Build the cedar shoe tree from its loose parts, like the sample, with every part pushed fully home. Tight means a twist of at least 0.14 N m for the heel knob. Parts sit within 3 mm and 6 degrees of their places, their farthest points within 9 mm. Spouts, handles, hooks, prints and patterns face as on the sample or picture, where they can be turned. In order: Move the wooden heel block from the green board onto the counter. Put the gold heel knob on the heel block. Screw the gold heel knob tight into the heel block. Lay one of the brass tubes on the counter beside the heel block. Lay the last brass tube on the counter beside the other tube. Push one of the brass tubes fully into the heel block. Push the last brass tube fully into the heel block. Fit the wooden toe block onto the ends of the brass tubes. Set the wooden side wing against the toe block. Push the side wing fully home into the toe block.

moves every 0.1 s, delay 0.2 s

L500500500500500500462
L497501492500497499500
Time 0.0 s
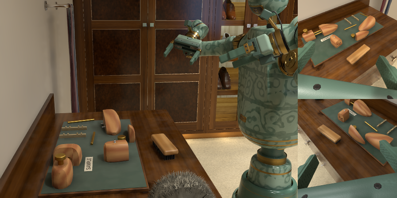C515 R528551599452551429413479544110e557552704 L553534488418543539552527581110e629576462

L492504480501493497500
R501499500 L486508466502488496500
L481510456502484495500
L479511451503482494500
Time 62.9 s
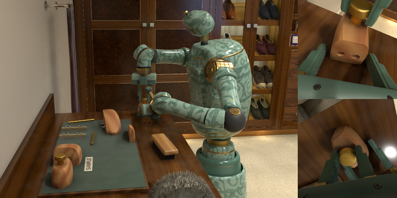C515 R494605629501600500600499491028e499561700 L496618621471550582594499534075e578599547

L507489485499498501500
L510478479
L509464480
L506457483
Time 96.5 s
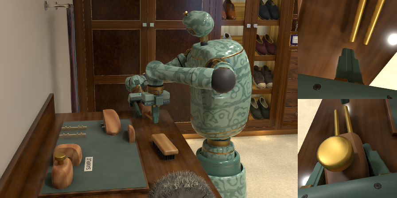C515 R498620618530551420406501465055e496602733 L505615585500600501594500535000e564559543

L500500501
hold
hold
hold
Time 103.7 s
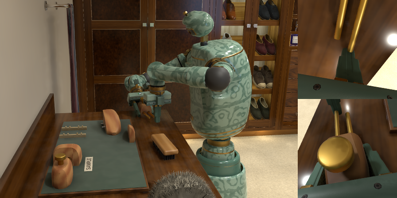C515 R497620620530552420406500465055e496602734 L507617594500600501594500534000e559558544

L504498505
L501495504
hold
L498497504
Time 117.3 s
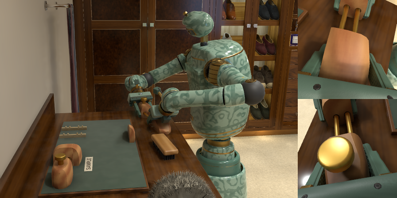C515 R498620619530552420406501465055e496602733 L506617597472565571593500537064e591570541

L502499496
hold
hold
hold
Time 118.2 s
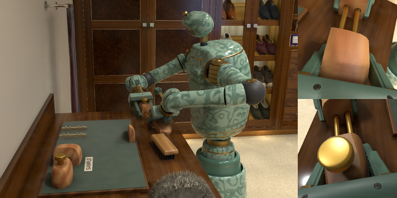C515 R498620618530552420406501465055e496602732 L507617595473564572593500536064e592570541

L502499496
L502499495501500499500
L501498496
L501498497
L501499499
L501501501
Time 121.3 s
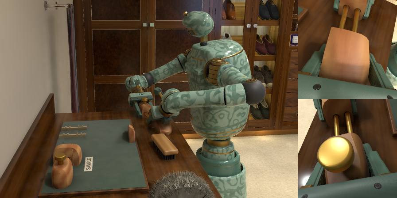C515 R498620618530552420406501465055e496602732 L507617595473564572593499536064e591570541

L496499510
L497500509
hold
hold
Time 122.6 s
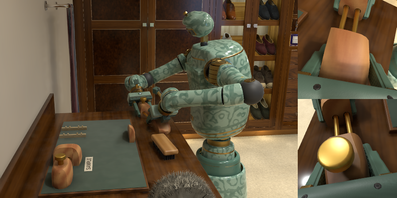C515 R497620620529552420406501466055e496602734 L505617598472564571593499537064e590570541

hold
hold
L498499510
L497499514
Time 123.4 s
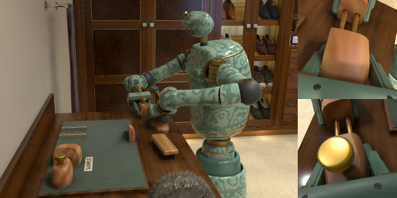C515 R497620620530552420406501465055e496602734 L504617601473564571593499536064e588570541

L497499511
hold
hold
L498499508
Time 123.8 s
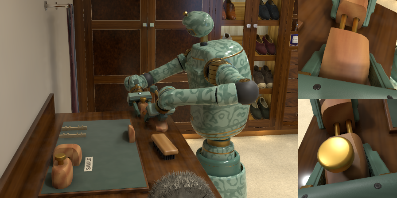C515 R497620620530552420406501465055e496602734 L503617603473565571593499536064e585570541

L497499509
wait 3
L500499505
L501499502
L502499499
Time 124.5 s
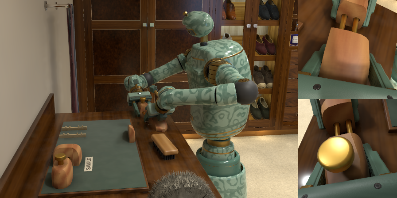C515 R496620620530552420406501466055e496602735 L503617604473565571593499536064e585570541

L502500498501500500514
L501500499
hold
hold
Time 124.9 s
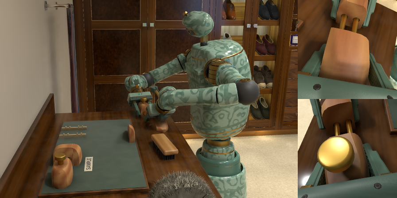C515 R497620619530552420406501466055e496602733 L503617603473564572593499536064e586570541

L501497500
L500487499
L500475499
L500463500
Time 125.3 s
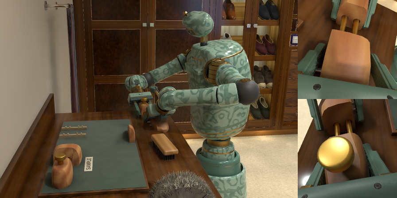C515 R498620619530552420406501465055e496602733 L503617603473564572593498536078e586570541

L500454501
L500450500
L500449500
L500449500
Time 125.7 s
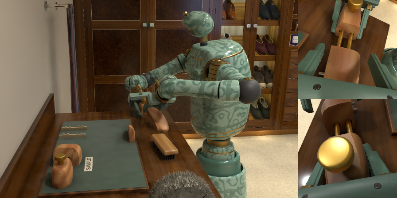C515 R498620619530552420406501465055e496602733 L503605602473564572593499536078e587568541

L500450501
L500453500
L500457500
L500465500
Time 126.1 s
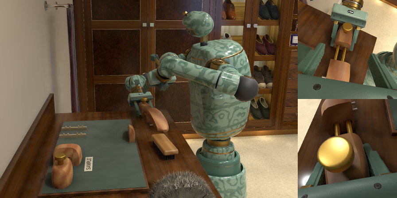C515 R498620619530552420406501465055e496602733 L503581602473564572593499536078e584566541

L500474501
L500486501
L500495500
hold
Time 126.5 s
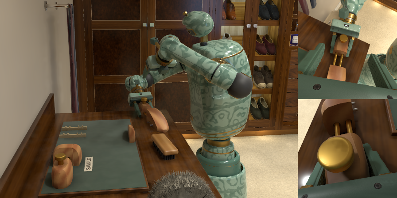C515 R498620619530552420406501465055e496602733 L504567602473564572593498536078e579564541

hold
hold
L500501500499499499500
L498504500499498496500
L496509500499495492500
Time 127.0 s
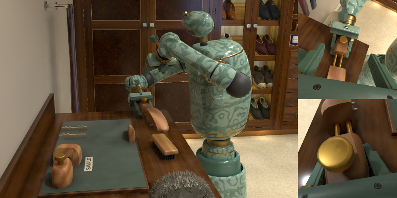C515 R498620619530552420406501465055e496602733 L503565603473564572593498536078e578564541

L494514499498491487500
L492518498496487482500
L490522496495484478500
Re500500500 L489526495493480476500e481492502
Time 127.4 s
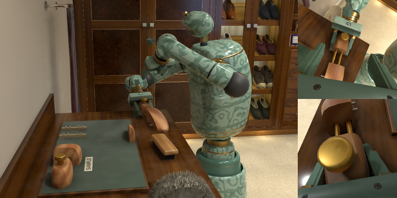C515 R498620619530552420406500465055e496602733 L502568602475568569589489543078e575563541

L489528493491476475500e480490503
L488529491488471474500e477490504
Re500500500 L488531489486467473500e474489506
L488531485483463475500e473487508
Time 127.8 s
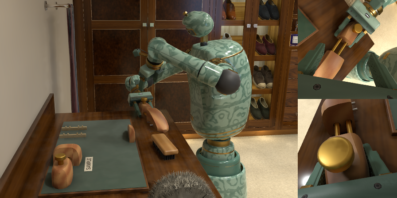C515 R498620619530552420406501465055e496602733 L497579600483581556565467568078e567560542

Re500499500 L488528482480460478500e474485509
L489524478478457482500e475483511
L490520475476455486500e476483512
L490515472474454491500e478481513
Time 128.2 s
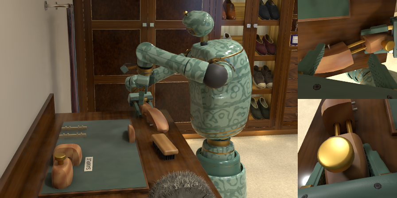C515 R498620619530552420406500465055e496601733 L491592594494596528507472596078e556555545

L490511470472454496500e477481515
L491504469472456501500e479483515
L492499469472458506500e482483515
L492494471473461510500e485482515
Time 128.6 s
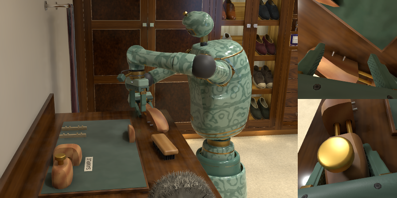C515 R498620618530552420406501465055e496602733 L487599584502600495449505586078e546548551

L493491473474465513500e487482515
L494488475477470514500e490484513
L495487478479474514500e491487512
L496488483483480513500e492489511
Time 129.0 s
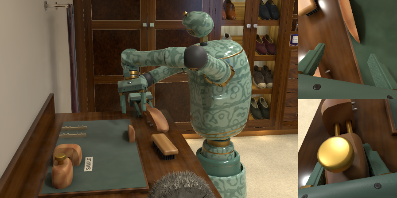C515 R498620618530552420406501465055e496602733 L483598570506590456406521529078e540540557

L497490487486485511500
L499491491490490508500
L500495495495494504500
L500498498498498502500
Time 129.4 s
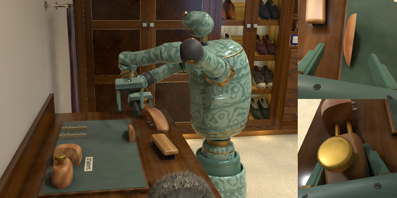C515 R498620618530552420406501465055e496602733 L481594563507578438400506496078e537536562

hold
hold
L500511496500500499460
L499524491
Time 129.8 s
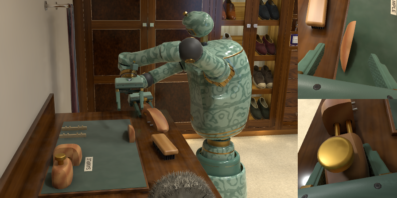C515 R498620618530552420406501465055e496602733 L480592561508574433401500488078e537535562

L500533487
L502532486
L503527488
L502519491
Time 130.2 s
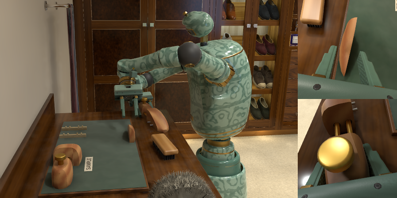C515 R498620619530552420406501465055e496602733 L480601558509574433401501488038e536540560

L501510495
hold
hold
hold
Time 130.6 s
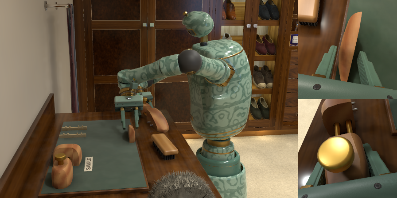C515 R498620619530552420406501465055e496602733 L480609554509574433401501488038e536546558

L501499500501500500478
hold
hold
hold
L500495500499501500500
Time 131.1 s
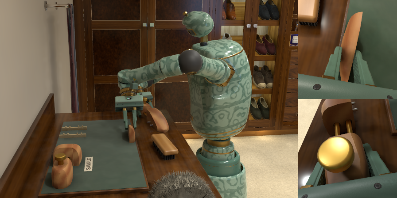C515 R498620619530552420406501465055e496602733 L481609554508575434401501488021e536546558

L500486500500502500500
L499482501500506500500
L499486501500512500500
L498490502500517500500
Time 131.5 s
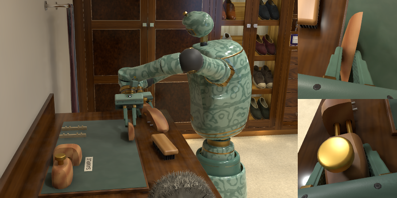C515 R498620619530552420406501465055e496602733 L480606554507575434400501490019e537544558

L499493503500519500500
L500495505500519500500
L501496506500519500500
L501497506500519500500
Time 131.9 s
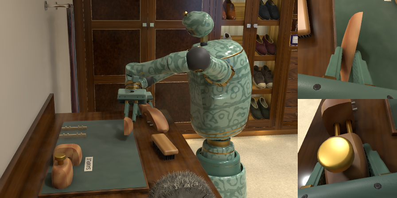C515 R498620619530552420406501465055e496602733 L480602554492574434401501512019e543543554

L501498506501519500500
L501498507501519500500
L502499508500520500500
L502499508500520501500
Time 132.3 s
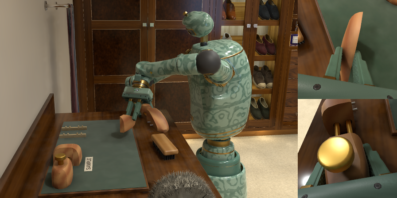C515 R498620619530552420406501465055e496602733 L480601557472575440410501543019e551545550

L502499508501519501500
L501499508501519500500e522522490
L502500508500520500500e523525491
L503500508500520500500
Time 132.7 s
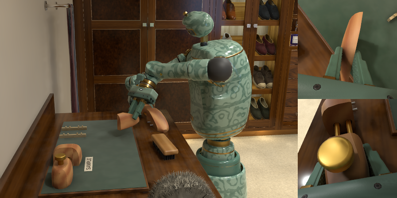C515 R498620619530552420406501465055e496602733 L481601560457574449423500564019e561550545

L503500509500520500500
L502500509500519500500
L502500509501519501500
L503500509501520501500
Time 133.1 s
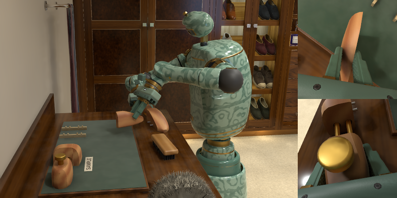C515 R498620619530552420406501465055e496602733 L482601563444575463445501584019e571559542

L504501509501520500500
L503501509500519500500
L503501509500519500500
L504500509500519500500
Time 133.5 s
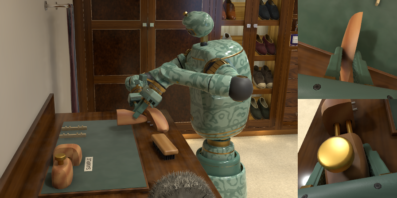C515 R498620619530552420406501465055e496602733 L483602568435575484475500597019e580566541

L504500509501520500500
L505501509501520500500
L505501509500520500500
L505501509500520500500
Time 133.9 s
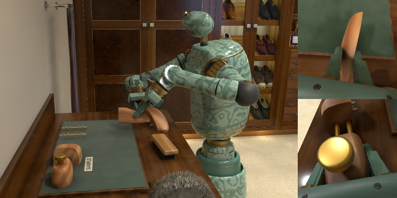C515 R498620619530552420406501465055e496602733 L484602571433575500500500600019e586571541

L505501509500519500500
L505502509500519500500
L506502508500520500500
L506502508501520500500
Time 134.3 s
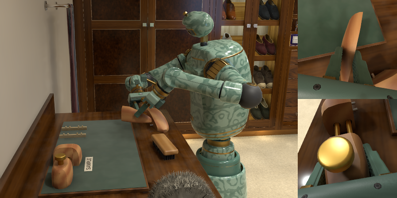C515 R498620619530552420406501465055e496602733 L486603575436575519529500596019e589573541

L506502508501520500500
L506502508500520500500
L506503508500520500500
L506504507500519500500
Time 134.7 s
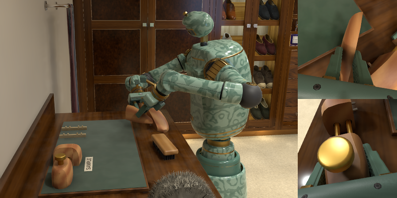C515 R498620619530552420406501465055e496602733 L489604578446575539558499581019e588573541

L506504506500520500500
L506504506500520500500
L506505506500520500500
L506506505500519500500
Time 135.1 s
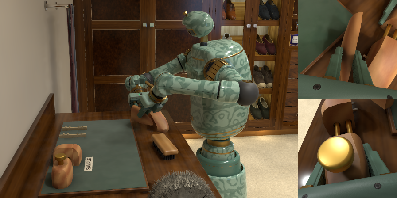C515 R498620619530552420406501465055e496602733 L491606581460575553579499561019e585571541

L506509503500517500500
L504512502500513500500
L503515501
L502513501
